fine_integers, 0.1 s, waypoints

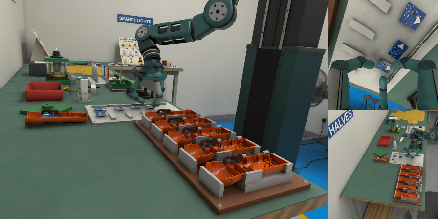R 293 -136 13, 0 -1 -100, 12 -99 1, 40, tips 0 -29 136, 24 14 136, -24 14 136. Base. Camera 537 634 225, -35 -90 -27, -94 34 8
29338,-13619,1279,31295,1824,64,3971,0,-2920,13629,2406,1389,13563,-2380,1374,13572,0,0,0

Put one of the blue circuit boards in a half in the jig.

29283,-13628,218,31307,1835,37,4031,0,-2889,13631,2495,1383,13637,-2463,1464,13648,82,0,0
